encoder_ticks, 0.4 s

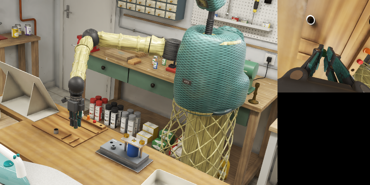R joints 96 53 70 99 -89 -74 -53, 758 -319 76, 0 0 -100, -99 -14 0, 13. Torso joints 689. Camera 1878 1053 1042, -70 -59 -39, -67 74 9
3140,2657,2840,3178,1036,1204,1442,13,689

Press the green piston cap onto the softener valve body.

3186,2657,2876,3197,1072,1136,1455,0,694
